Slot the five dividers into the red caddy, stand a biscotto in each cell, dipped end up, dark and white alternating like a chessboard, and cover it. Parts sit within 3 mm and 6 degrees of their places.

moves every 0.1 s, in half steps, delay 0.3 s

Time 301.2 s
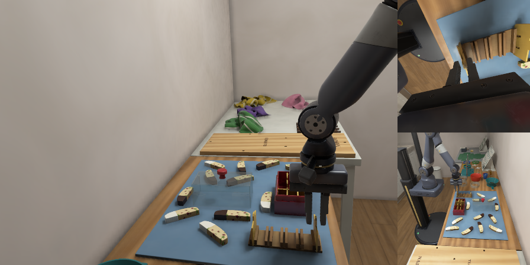C516 R560599400500600500404500528018e595466381

hold
R500498502
hold
hold
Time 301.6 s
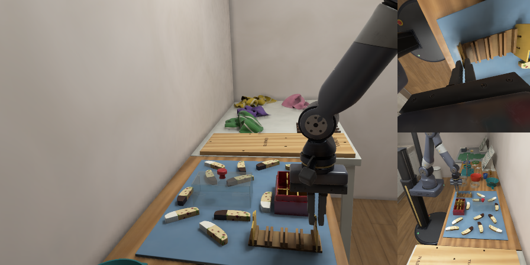C516 R560600400500600500404500528002e595466381

hold
R502494500
R502486500
R502472500
R500458502500502500500
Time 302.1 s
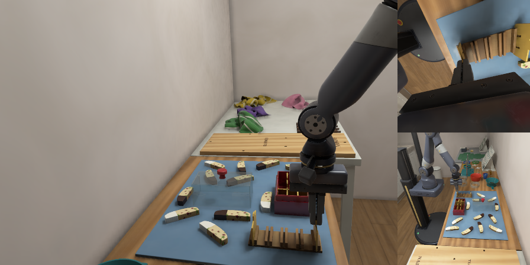C516 R560599400500600500404500528002e596466381

R501444506500506500500
R503436512500510500500
R502440528500524500500
R502452545500540500500
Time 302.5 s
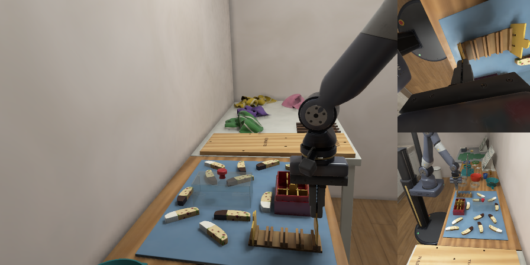C516 R560592401500600500404500529002e603463377

R502466565500556500500
R504482579500570500500
R504492591500578500500
R504498591502580500500
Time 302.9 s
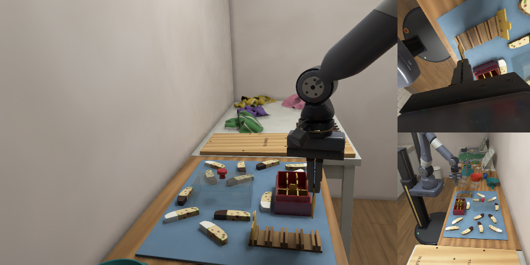C516 R561580408500600500413500550002e610461376

R504500591502580500500
R504502591502578500500
R505504585502574500500
R505508577502568500500
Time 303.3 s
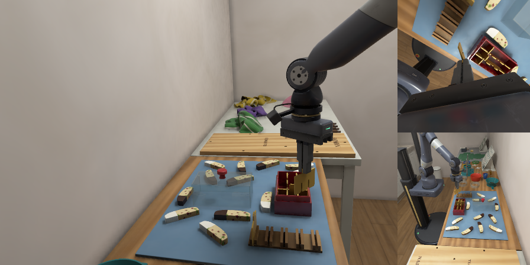C516 R561579425500600499449500586002e607463383

R504512563502556502500
R502514547500542502500
R501512531500528500500
R500510518500518500500
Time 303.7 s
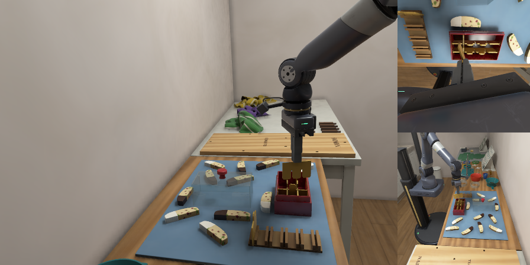C516 R562580445500600500508500600002e603468395

R502504508
hold
hold
hold
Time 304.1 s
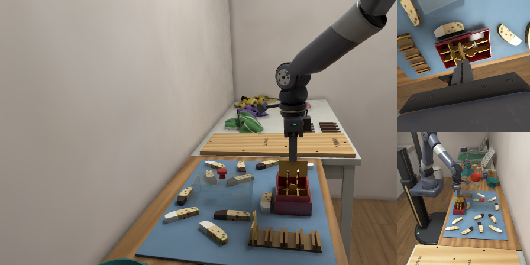C516 R562583451500600500527500596002e601470399

R500502498
R500508498
R500514498
R500518498
R500520498500498498500
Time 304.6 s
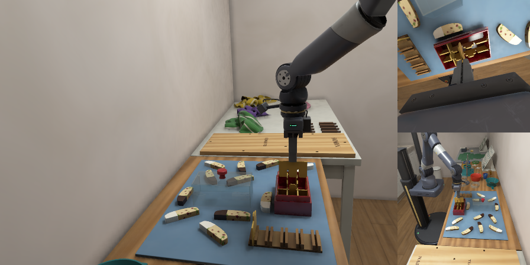C516 R562583451500600500527500596002e601470399

R500522500
R500526500
R502530500
R502532500
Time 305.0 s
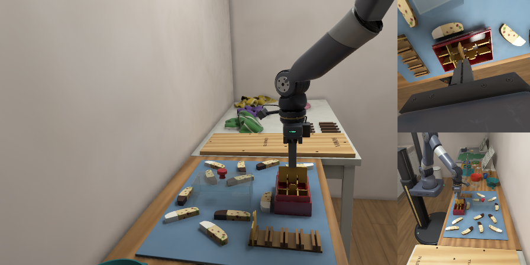C516 R562588451501600500526500596002e599472402

R500532500
R500530500
R502526500
R502518500
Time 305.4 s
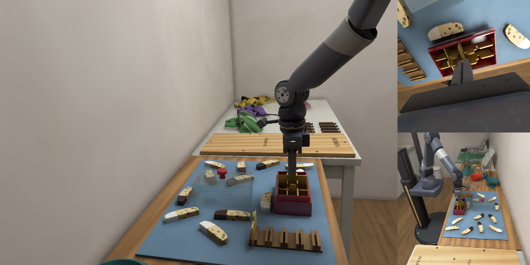C516 R562595451501600500527500596002e596475405

R502510500
hold
hold
hold
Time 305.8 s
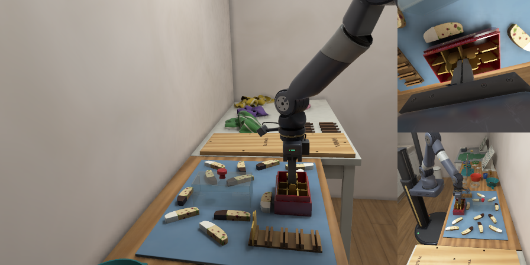C516 R562600451501600500526500596002e595477407

R500500500500500500516
hold
hold
hold
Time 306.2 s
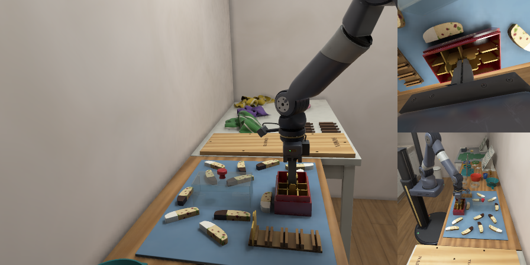C516 R562600451501600500527500596002e595477407

hold
hold
hold
hold
